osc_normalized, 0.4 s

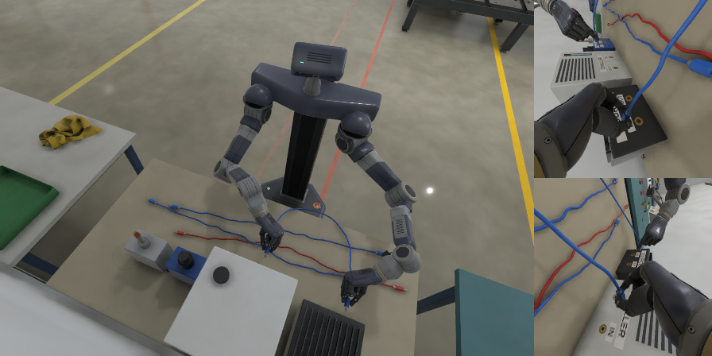R 601 52 128, 61 3 -79, -5 100 0, 3, tips 15 34 124, 16 60 125, 7 44 65, -9 41 58, -21 40 52. L 657 364 105, 74 0 -67, -1 100 0, 3, tips 16 -34 125, 16 -60 127, 6 -45 62, -10 -43 56, -22 -42 51. Base. Camera 945 148 1058, -55 -19 -81, -37 93 4

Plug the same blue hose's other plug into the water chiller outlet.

[0.124, 0.250, -0.043, 0.009, -0.126, -0.073, 1.00, 0.005, 0.026, -0.009, 0.007, -0.029, -0.014, 0.000, 0.007, -0.010, -0.006, 0.004, -0.005, -0.002, 0.007, -0.006, 0.001, 0.002, -0.002, 0.000, 0.000, 0.000, 1.00, 0.000, 0.000, 0.000, 0.000, 0.000, 0.000, 0.000, 0.000, 0.000, 0.000, 0.000, 0.000, 0.000, 0.000, 0.000, 0.000, 0.000, 0.000]
